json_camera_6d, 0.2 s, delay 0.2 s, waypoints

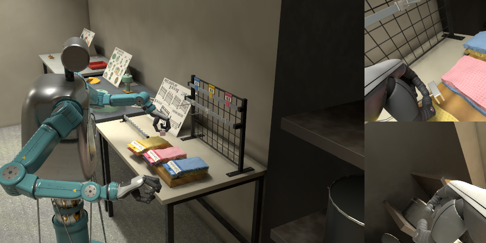R -83 256 1362, 82 52 22, 57 -77 -30, 6, tips 18 32 107, 18 62 108, 6 43 74. L -107 66 2193, 4 100 4, -98 5 -18, 0, tips 18 -37 106, 19 -51 108, 6 -44 67. Base. Camera 1005, 0 -93 -37
{"right": {"position": [-0.083, 0.256, 1.362], "rotation": [-0.014, -0.373, 0.928, 0.569, -0.766, -0.299], "gripper": 0.006, "thumb": [0.018, 0.032, 0.107], "index": [0.018, 0.062, 0.108], "middle": [0.006, 0.043, 0.074]}, "left": {"position": [-0.107, 0.066, 2.193], "rotation": [0.181, 0.029, -0.983, -0.983, 0.045, -0.179], "gripper": 0.000, "thumb": [0.018, -0.037, 0.106], "index": [0.019, -0.051, 0.108], "middle": [0.006, -0.044, 0.067]}, "base": [0.000, 0.000, 0.000]}

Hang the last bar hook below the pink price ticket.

{"right": {"position": [-0.083, 0.256, 1.362], "rotation": [-0.010, -0.379, 0.925, 0.571, -0.762, -0.305], "gripper": 0.006, "thumb": [0.018, 0.031, 0.107], "index": [0.018, 0.062, 0.108], "middle": [0.006, 0.043, 0.074]}, "left": {"position": [-0.108, 0.067, 2.192], "rotation": [0.179, 0.027, -0.984, -0.983, 0.048, -0.177], "gripper": 0.000, "thumb": [0.018, -0.040, 0.105], "index": [0.020, -0.048, 0.106], "middle": [0.006, -0.044, 0.067]}, "base": [0.042, -0.121, 0.081]}
